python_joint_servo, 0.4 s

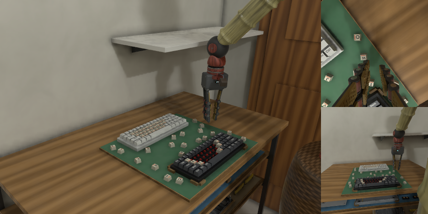R joints -13 4 33 100 0 43 36, 514 114 68, -1 0 -100, -40 -92 0, 22. Torso joints 95. Camera -173 912 512, 73 -57 -37, -61 -79 2
arm.servo_j([-0.228, 0.070, 0.576, 1.749, 0.005, 0.747, 0.637])
arm.gripper.move(0.022)
torso.move(0.095)

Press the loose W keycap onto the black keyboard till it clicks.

arm.servo_j([-0.243, 0.143, 0.574, 1.681, 0.003, 0.737, 0.653])
